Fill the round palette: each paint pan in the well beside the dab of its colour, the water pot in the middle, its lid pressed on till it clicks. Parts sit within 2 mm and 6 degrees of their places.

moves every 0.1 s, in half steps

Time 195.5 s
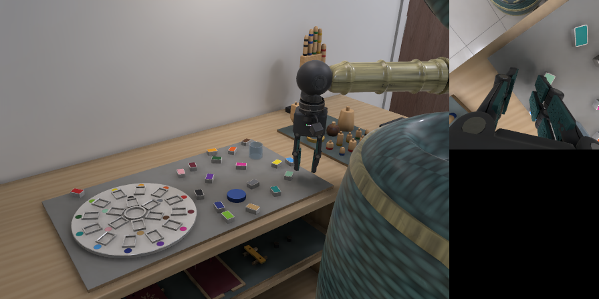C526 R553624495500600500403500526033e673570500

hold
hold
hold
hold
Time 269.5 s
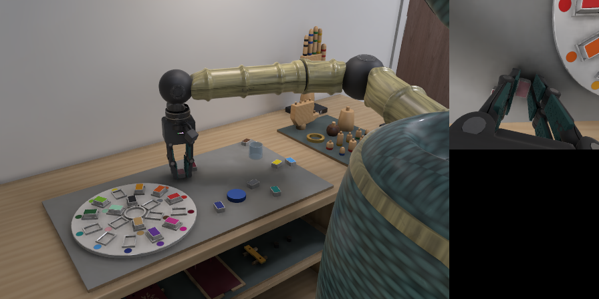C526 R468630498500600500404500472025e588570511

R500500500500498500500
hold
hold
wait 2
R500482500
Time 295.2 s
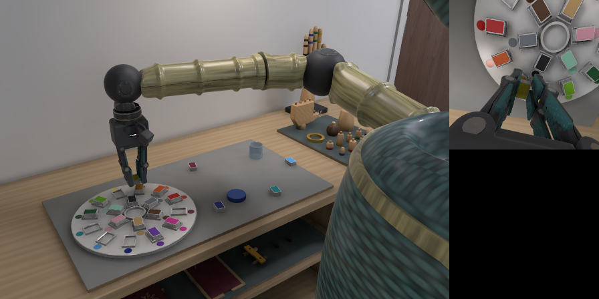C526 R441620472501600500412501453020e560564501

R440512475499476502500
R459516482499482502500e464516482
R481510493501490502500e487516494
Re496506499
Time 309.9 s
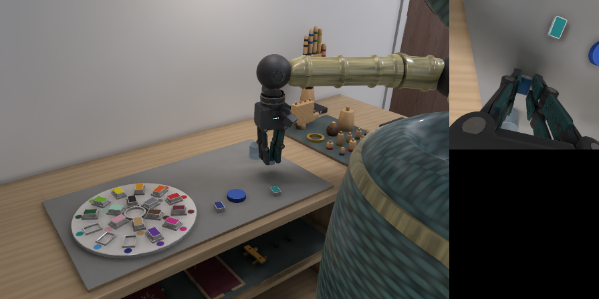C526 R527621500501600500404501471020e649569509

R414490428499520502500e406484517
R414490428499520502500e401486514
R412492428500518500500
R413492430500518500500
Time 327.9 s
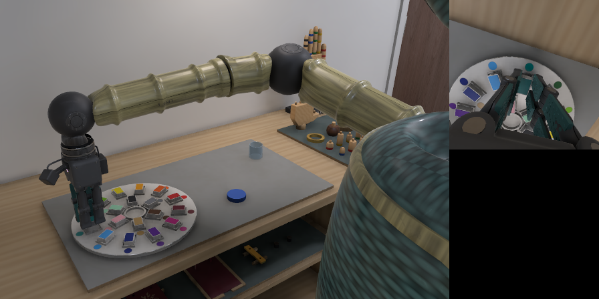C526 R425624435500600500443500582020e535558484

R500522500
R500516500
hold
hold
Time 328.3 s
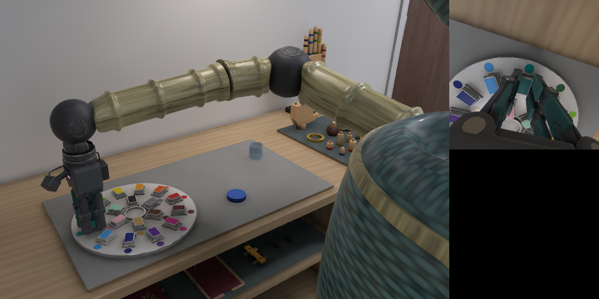C526 R425627435500600500443500582020e535559484

hold
R500502500500500500510
R500498500500500500505
R500490500
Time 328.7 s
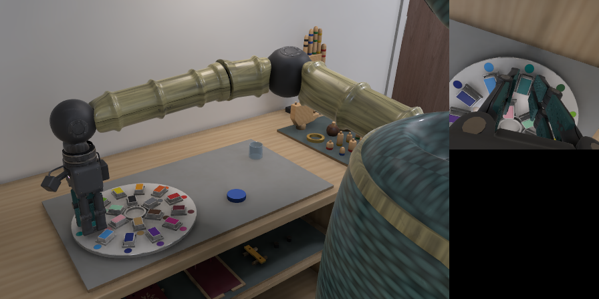C526 R425627435500600500443500582025e535559484

R504480501
R515472513
R529468529500500500532
R550474551e556490538
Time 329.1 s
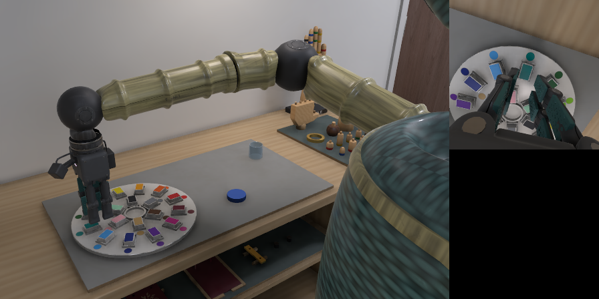C526 R430621440500600500443500582039e539556487

R567484566e573496549
R575492573e581498552
R574496570e582500548
R574498570e583500544
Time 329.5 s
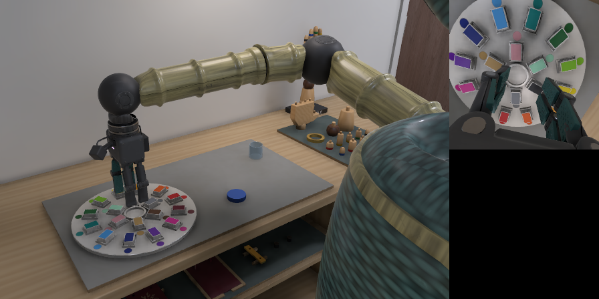C526 R446620455499600500443500582057e557556497

R575498573e584500540
R577494575e589504539
R575494573
R573494572
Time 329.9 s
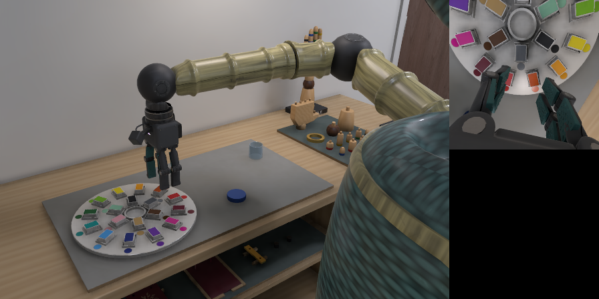C526 R461619469499600500443500582057e576556506

R573494572
R576492571
R575494573e588504518
R573496572e583508515
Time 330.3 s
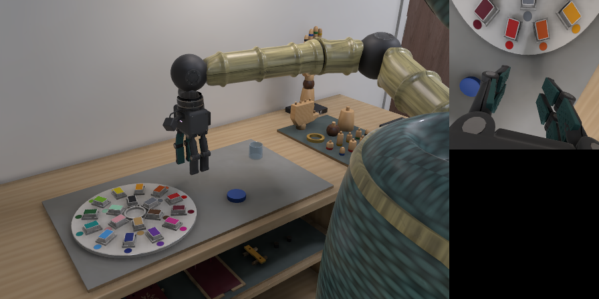C526 R479617487499600500443500582057e596556510

R573496572e582508512
R573496572e583504508
R576498571e579508505
R576498571e578510503
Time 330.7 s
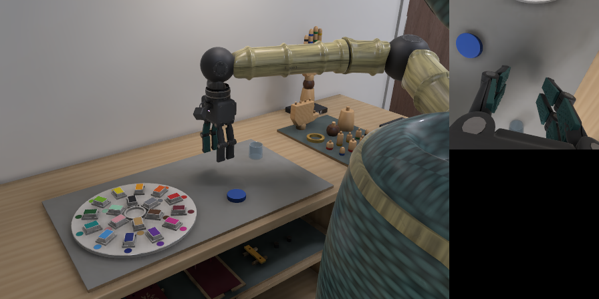C526 R496617502500600500443500582057e614558512

R575498573e575508500
R573500572e573508498
R573502572e574510496
R569502567e564512495
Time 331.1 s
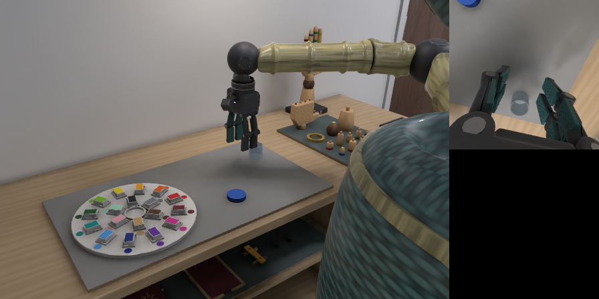C526 R512617518499600499443500582057e631560511

R563502559
R548506544
R531508529
R513506514
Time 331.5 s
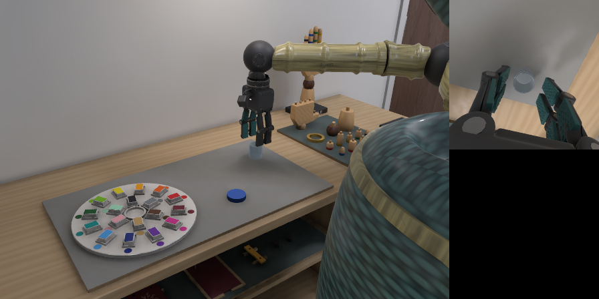C526 R521618526499600499443500582057e641562510

hold
hold
R501514498
R501528498501502498500
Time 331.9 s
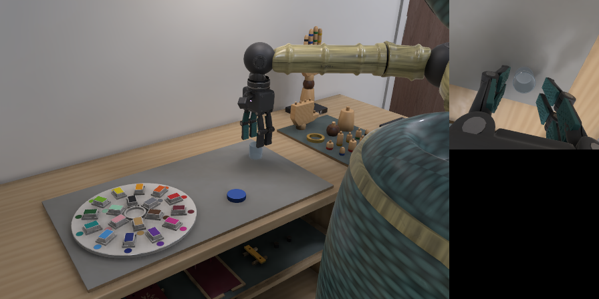C526 R522620527500600500443500582057e641563510

R501534498
R498528499
R498516499
R500504500502500501479
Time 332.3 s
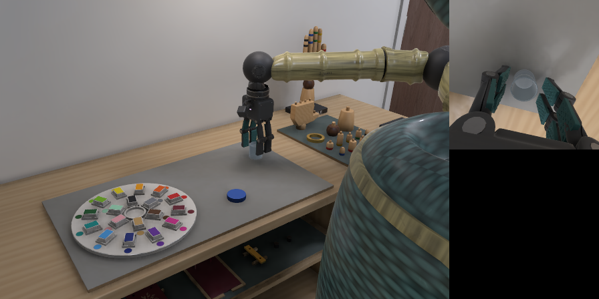C526 R522625527500600500444500583057e641565510

hold
R501498498500498500500
hold
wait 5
R498496499
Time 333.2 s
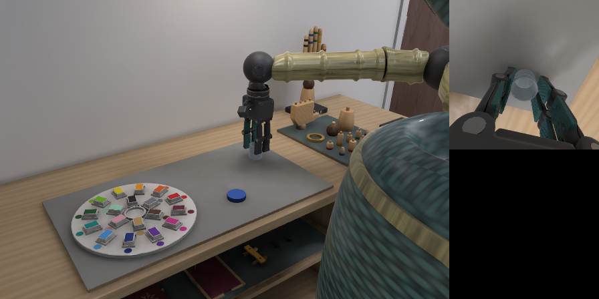C526 R522625527500600500443500582039e641565510

R498484499
R497470497
R487468486
R471474469e479490502
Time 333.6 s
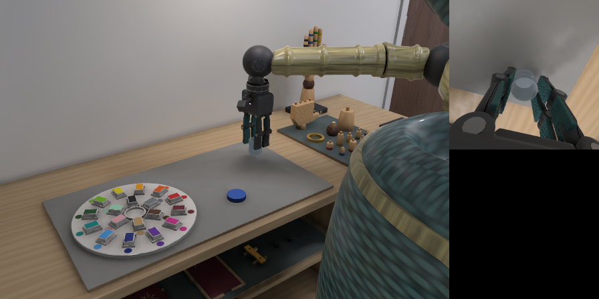C526 R521620526500600500443500582039e640562510

R450482449e455494506
R433488434500500500500
R429490426
R430490424
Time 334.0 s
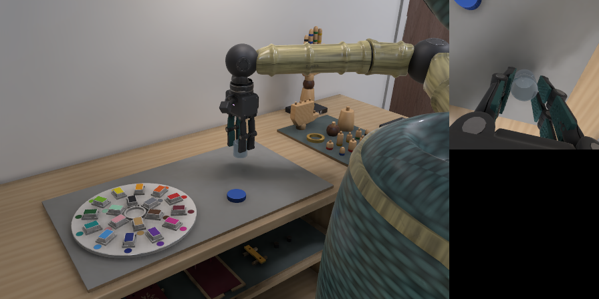C526 R508617513500600500443500582039e628560512

R429490426
R427492426e425490500
R427492426e421498499
R429494426
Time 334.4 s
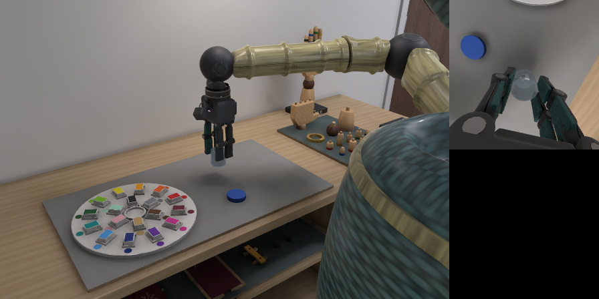C526 R492616497501600500443500582039e612557512

R429496426
R429496426
R429496426
R429498426
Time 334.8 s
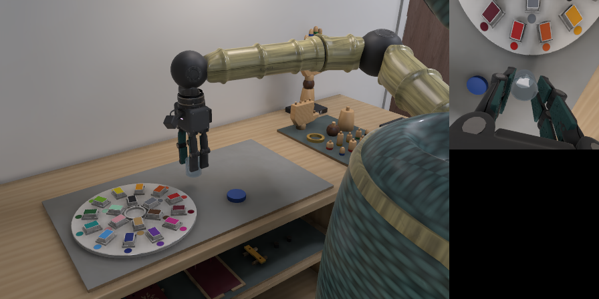C526 R478615483501600500443500582039e593554509

R430500424e418500481
R429502426
R429502426
R431502427
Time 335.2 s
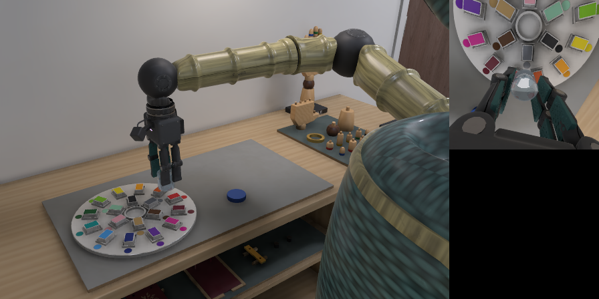C526 R461615465501600500443500582039e574553504

R432504429
R440506438
R455510452
R471510469e466512487
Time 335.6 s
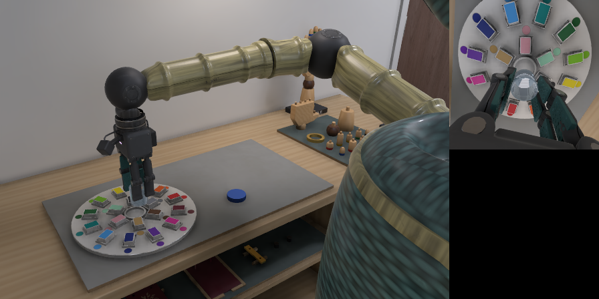C526 R448617452501600500443500582039e559552498

R487506486
R497502497
R500500500499500502500
hold
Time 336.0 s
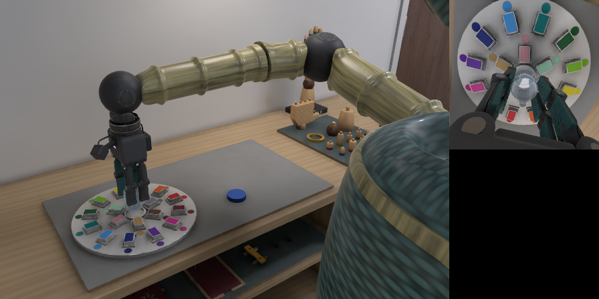C526 R446618450500600500443500582039e557554497

R500502500
R501512498
R503524497
R502528499
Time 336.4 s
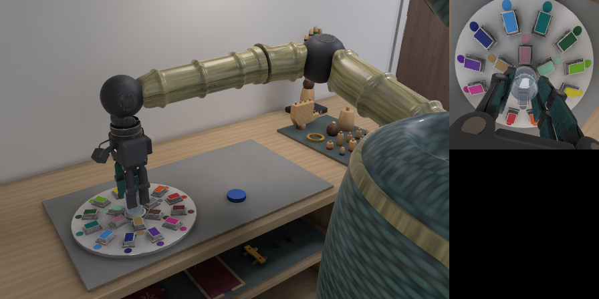C526 R446620450500600500443500582039e557555497

R500522500
R501512498
hold
hold
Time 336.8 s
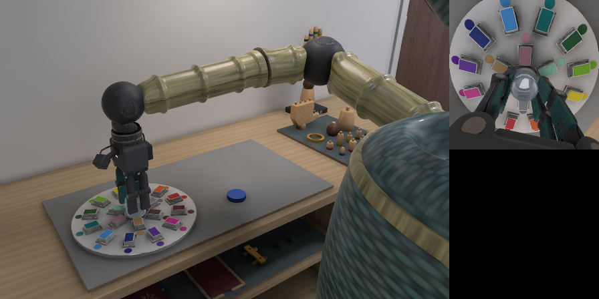C526 R446623450500600500443500582039e557556498

R500502500500500500511
R500498500
R500488500
R500478500
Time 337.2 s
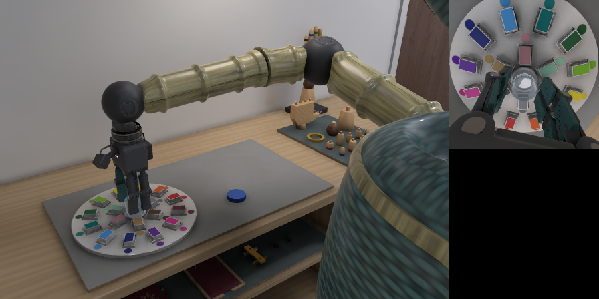C526 R446623450500600500443500582050e557556498

R501470498
R504466499
R517464507
R537468515500500500514
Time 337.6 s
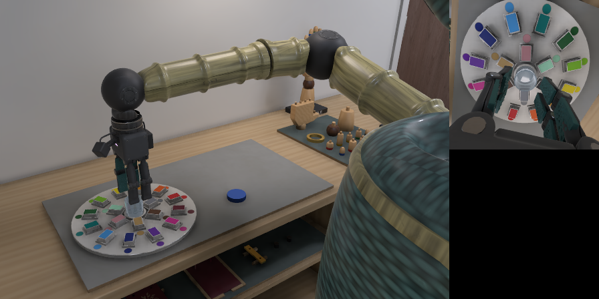C526 R448615450500600500443500582050e559552498

R566486524
R585502532e581508537
R594514536
R594520536
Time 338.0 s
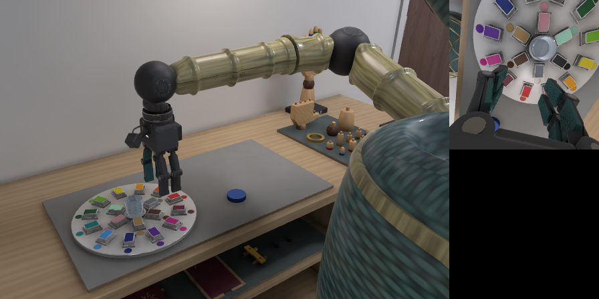C526 R462614455499600500443499582064e576552504

R594520536
R594520536
R594520534e596516522
R592520534e597518518
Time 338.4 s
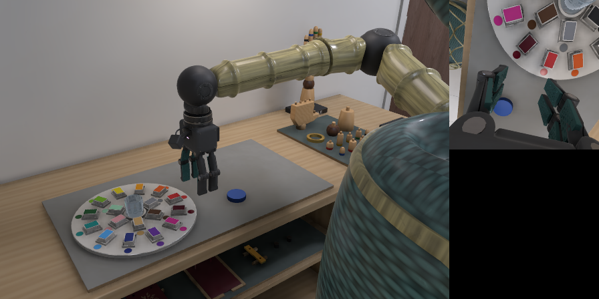C526 R485619464499600500443499582064e597554510

R588520533e594516514
R581520531e585516509
R560522523
R539524515
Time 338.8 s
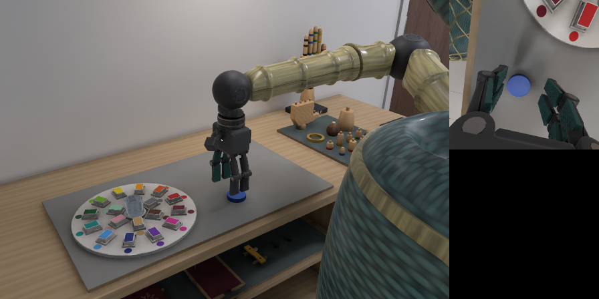C526 R501623470499600500443499582064e616558512

R517516507
R504506501501500498500
hold
hold
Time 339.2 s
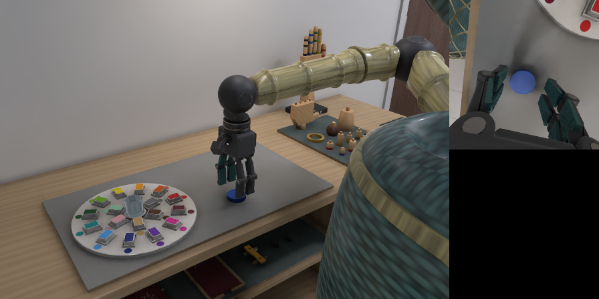C526 R505626471500600500443500582064e618559512

R504514501
R506528500500502500500
R504526499
R501516498
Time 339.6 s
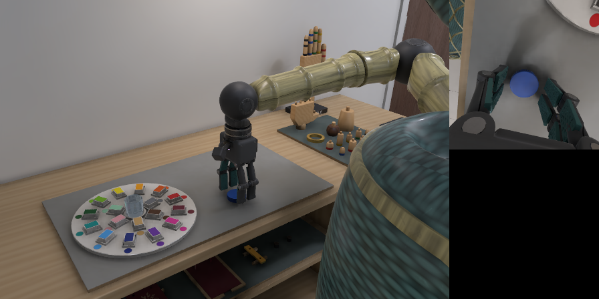C526 R506630471500600500444500583064e619561513

hold
R500502500500500500474
R500500500
R500500500500498500500
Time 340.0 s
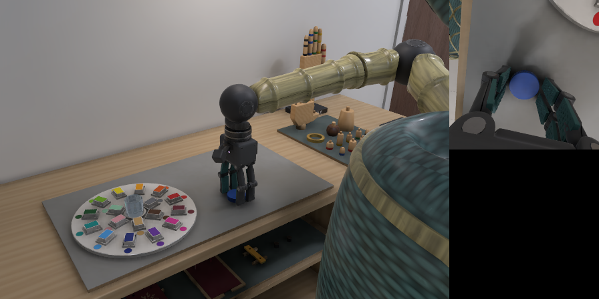C526 R506631471500600500444500583056e619561513

hold
hold
hold
hold
R498482499
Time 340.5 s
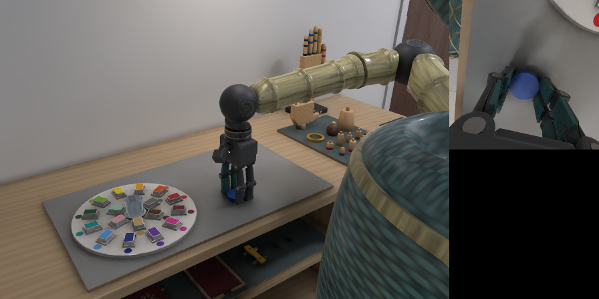C526 R506631471500600500443500582046e619561513

R497466497
R482464491e482486497
R463470485e457490496
R434474477e429484495
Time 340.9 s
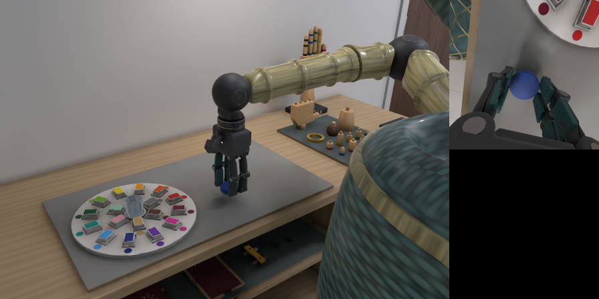C526 R500623469500600500443500582046e614558512

R412472467e405480490
R402472463e396484486
R404476463
R406480466
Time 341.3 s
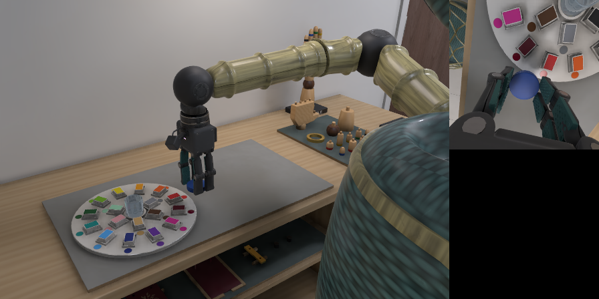C526 R482618462501600500443501582046e593554509

R404482463
R404486463
R406488466e409498469
R412492467e413504468
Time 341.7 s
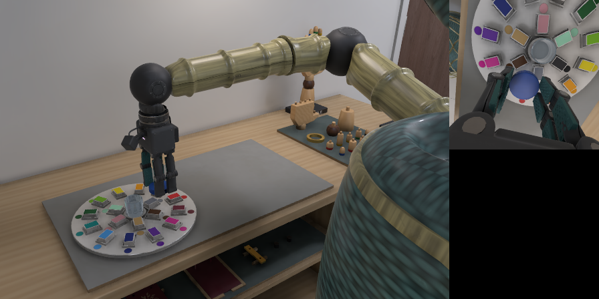C526 R458615454501600500443501582046e571552503

R419498469
R438506477
R461512485
R483510493
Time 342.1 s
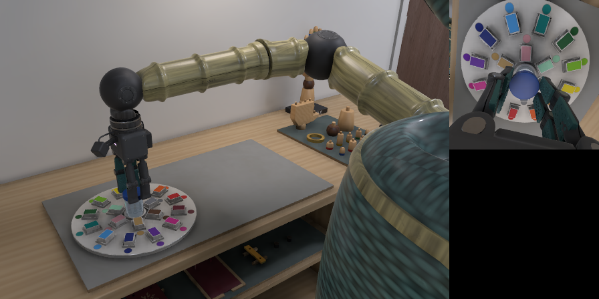C526 R446616449500600500443500582046e558553497

hold
hold
hold
hold
R499504502
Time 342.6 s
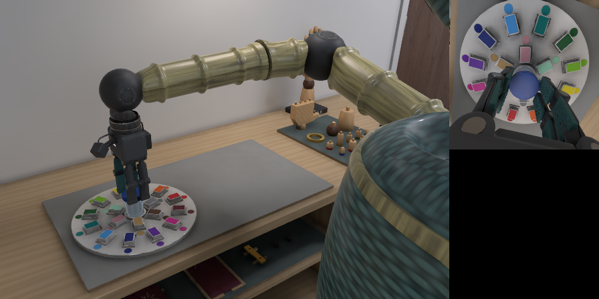C526 R446616449500600500443500582046e557553497

R499510504
R499514502
R500514500
R500516500
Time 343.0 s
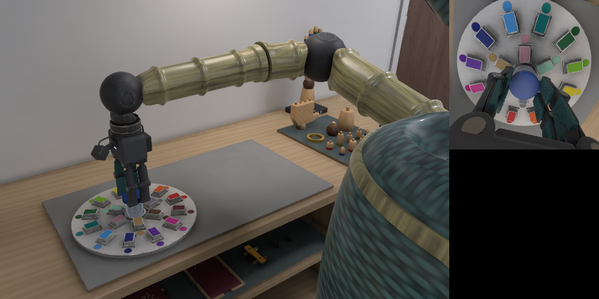C526 R446618450500600500443500582046e557554497

R500522500
R501526502
R499530502
R499530502
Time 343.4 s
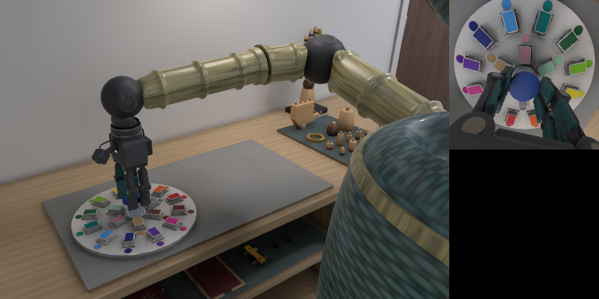C526 R446620450500600499443501582047e557555497

R500528500
hold
hold
hold
R502522499
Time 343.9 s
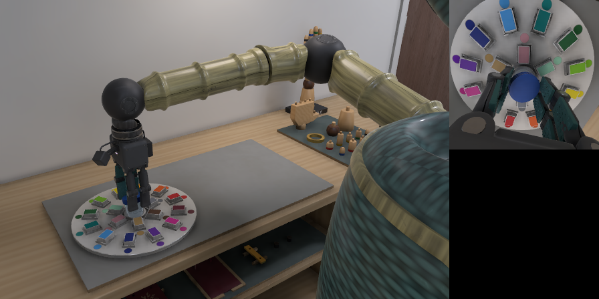C526 R446621450499600501443499582046e557555498

R502520499
R501512498
R500502500
R500494500503500503500
R501488498509500511500
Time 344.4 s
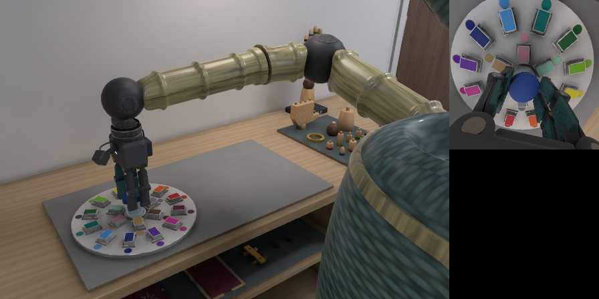C526 R446621450498600501443498582046e558555497

R502486499516500517500
R502488499516500517500
R502496499513500514500e513490504
R501500498508500508500
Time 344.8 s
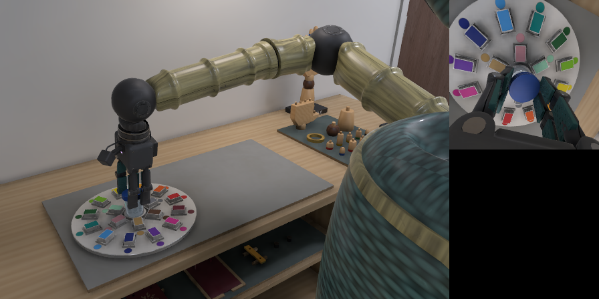C526 R446619450487598512444482581046e561550498

hold
hold
R500504500
R500508500
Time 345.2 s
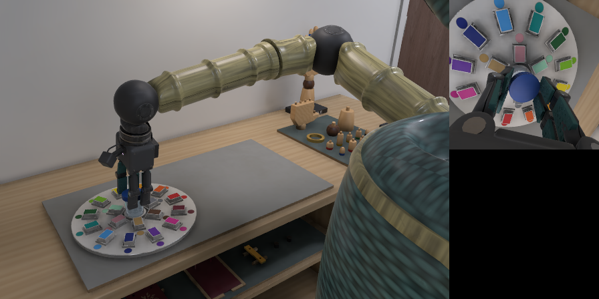C526 R446619450486598514445481581046e561550498

R500508500
R501504498
R501504498
R501504498
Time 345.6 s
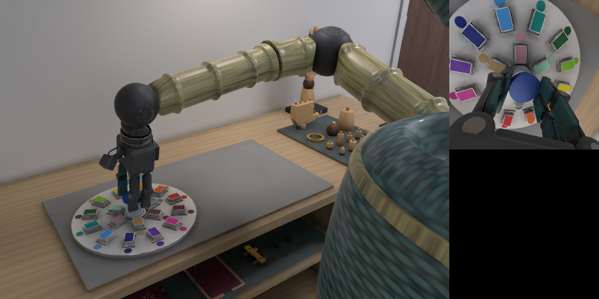C526 R447620450486598514445481581046e561551498

R500506500
hold
R500502500
hold
hold
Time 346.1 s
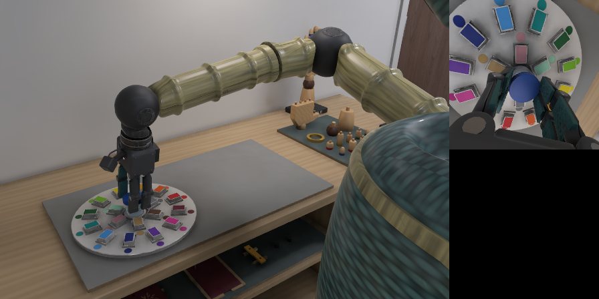C526 R447621450486598514445481581046e561551498

R500504500
R501508498
R501512498
R500514500
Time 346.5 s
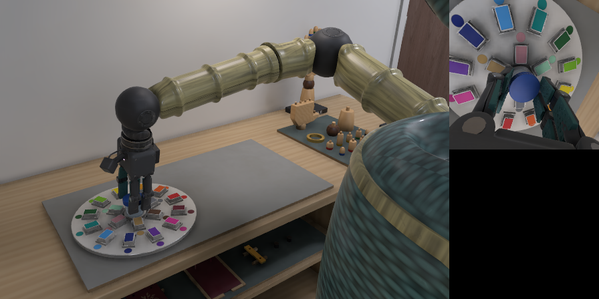C526 R447622450485598514445480581046e561551498

R500518500
R500522500
R500522500
R500526500
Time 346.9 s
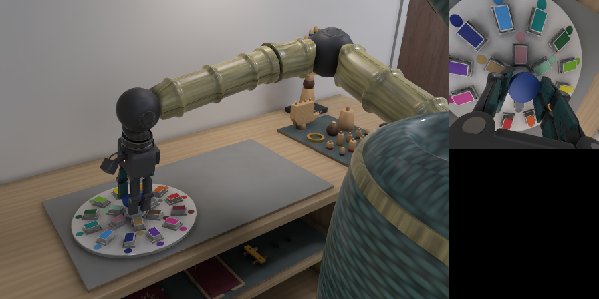C526 R446622450484598514445479581046e561552498

hold
hold
hold
R500512500
R500502500
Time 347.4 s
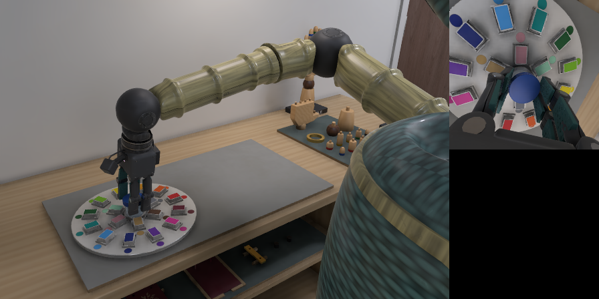C526 R446622450485598514445480581046e561552498

R500500500
R500502500500500500513
R500504500500500500500
hold
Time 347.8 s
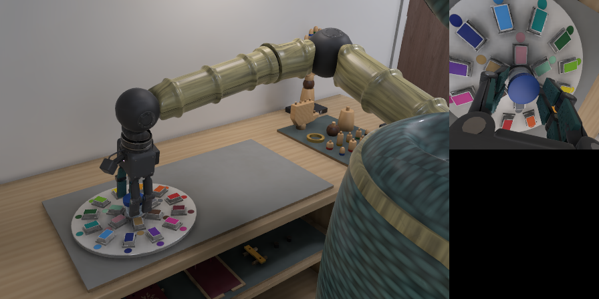C526 R446623450485598514445480581059e561552498

hold
R501496498499500498500
R502484499493500494500
R502472499489500489500
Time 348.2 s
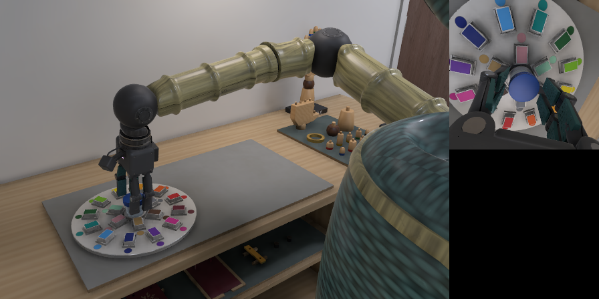C526 R447620450488599510444485582059e561551498

R500468500484500481500
R496470499481500478500
R496480499487500486500
R498490501
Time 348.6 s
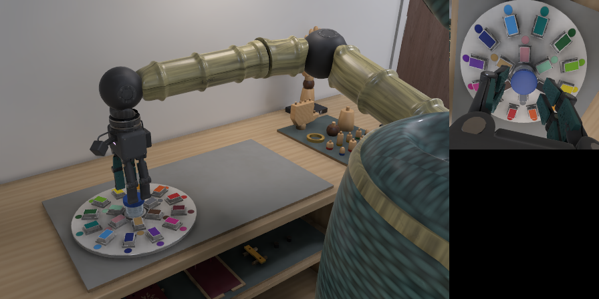C526 R446615450500600500443500582059e558552497

R500496500
hold
R500502500500500500460
R500500500500500500460
